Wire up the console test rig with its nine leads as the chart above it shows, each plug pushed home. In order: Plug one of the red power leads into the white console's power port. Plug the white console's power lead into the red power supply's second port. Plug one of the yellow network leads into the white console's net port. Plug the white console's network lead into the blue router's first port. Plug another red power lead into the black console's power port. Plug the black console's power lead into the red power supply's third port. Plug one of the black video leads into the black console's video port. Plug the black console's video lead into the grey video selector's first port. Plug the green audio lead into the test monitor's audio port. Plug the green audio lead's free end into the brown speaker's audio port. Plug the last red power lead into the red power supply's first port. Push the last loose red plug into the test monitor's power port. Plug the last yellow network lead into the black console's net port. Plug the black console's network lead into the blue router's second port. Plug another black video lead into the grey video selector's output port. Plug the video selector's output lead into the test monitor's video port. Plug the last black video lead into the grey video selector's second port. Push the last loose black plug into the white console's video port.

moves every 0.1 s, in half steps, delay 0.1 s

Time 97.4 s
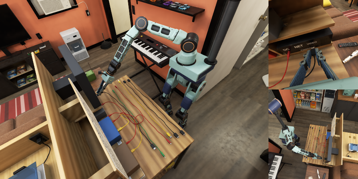C548 R405703432438566457443499582019e507599492

R498502500499500502500
R494502500497500505500
R494502500
R494500500
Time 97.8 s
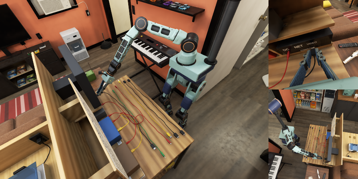C548 R405703432437565457443499582019e507598490

R495500497
R493500496
R493500496
R493500496
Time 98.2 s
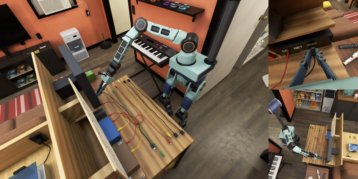C548 R403703431437564457443499582019e506600490

R493498496
R490500494
R490500494
hold
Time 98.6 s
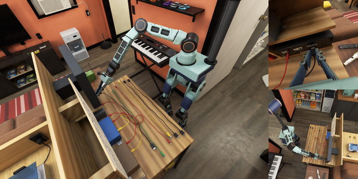C548 R402703431437565457443499582019e506602492

hold
R490500492
R483498488
R480498486
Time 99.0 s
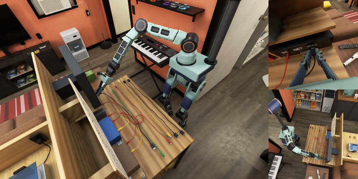C548 R402703431437565457443499582019e506603492

R478498485
hold
hold
R490498492
